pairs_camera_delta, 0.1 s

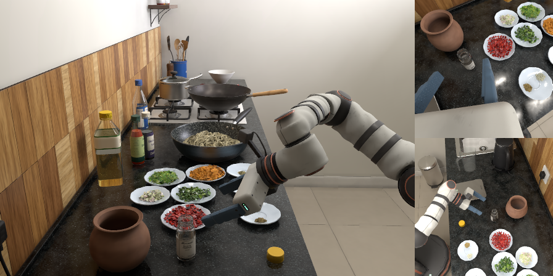R 39 116 850, -72 40 57, 35 -49 80, 96. Camera 550, 0 -94 -33

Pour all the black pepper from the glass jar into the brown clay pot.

position x=-12 y=+11 z=-1 rotation rx=-2.3 ry=-0.2 rz=+9.4
